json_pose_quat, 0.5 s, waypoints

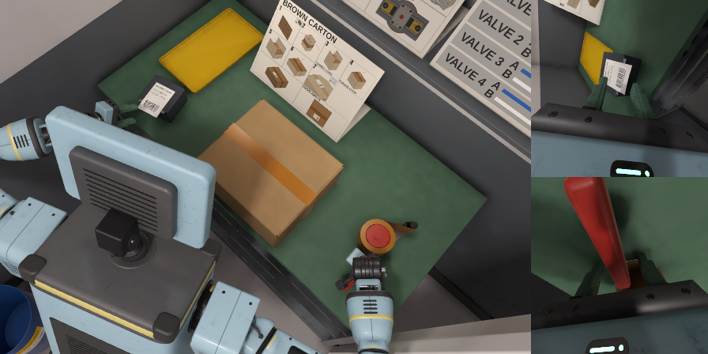R 375 -545 877, 32 -12 -94, 36 93 1, 60. L 507 294 1004, 75 -33 -57, -58 7 -81, 40. Base. Camera 11 -318 2199, 36 11 -93, 38 -93 3
{"right": {"position": [0.375, -0.545, 0.877], "rotation": [0.172, 0.183, 0.967, -0.029], "gripper": 0.060}, "left": {"position": [0.507, 0.294, 1.004], "rotation": [0.221, -0.543, 0.698, -0.410], "gripper": 0.040}, "base": [0.000, 0.000, 0.000]}

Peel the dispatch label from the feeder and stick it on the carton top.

{"right": {"position": [0.368, -0.542, 0.916]}, "left": {"position": [0.507, 0.294, 1.005]}}
